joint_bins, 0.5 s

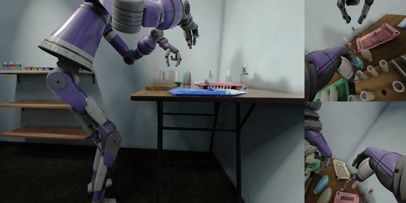R joints 27 51 3 122 65 -40 -7, 517 -232 1001, 50 29 -82, 71 41 58, 24, tips 15 27 125, 23 66 125, 6 67 126, -10 40 66. L joints 67 6 -55 104 21 -88 33, 478 -103 902, 0 -1 -100, -86 52 0, 36, tips 15 -21 125, 24 -72 126, 7 -72 125, -10 -40 66. Torso joints 435. Base. Camera -24 -887 806, 41 90 -16, 91 -41 0

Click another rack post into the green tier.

128 128 128 128 128 128 128 65 128 128 128 128 128 128 128 128 128 128 128 128 121 118 115 124 115 131 134 96 128 128 128 128 128 128 128 128 128 128 128 128 128 128 128 128
